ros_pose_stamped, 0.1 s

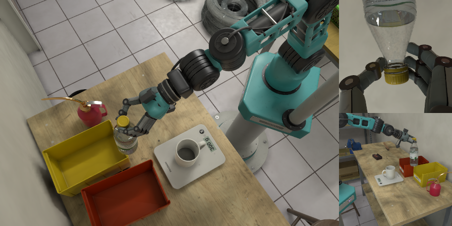R 452 521 347, 60 67 -44, -75 66 0, 21, tips 0 -18 121, 19 20 123, 0 18 123, -19 16 122. Camera 279 720 984, 11 -38 -92, -94 -35 3
pose: {position: {x: 0.4520, y: 0.5207, z: 0.3474}, orientation: {x: -0.348, y: 0.774, z: 0.217, w: 0.483}}
gripper: {position: 0.0210}
thumb: {thumb_x: 0.0000, thumb_y: -0.0182, thumb_z: 0.1208}
index: {index_x: 0.0193, index_y: 0.0203, index_z: 0.1233}
middle: {middle_x: 0.0000, middle_y: 0.0176, middle_z: 0.1225}
ring: {ring_x: -0.0193, ring_y: 0.0165, ring_z: 0.1221}

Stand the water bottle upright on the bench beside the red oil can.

pose: {position: {x: 0.4765, y: 0.4759, z: 0.3359}, orientation: {x: -0.338, y: 0.779, z: 0.210, w: 0.484}}
gripper: {position: 0.0063}
thumb: {thumb_x: 0.0000, thumb_y: -0.0076, thumb_z: 0.1175}
index: {index_x: 0.0193, index_y: 0.0107, index_z: 0.1208}
middle: {middle_x: 0.0000, middle_y: 0.0129, middle_z: 0.1213}
ring: {ring_x: -0.0193, ring_y: 0.0123, ring_z: 0.1212}
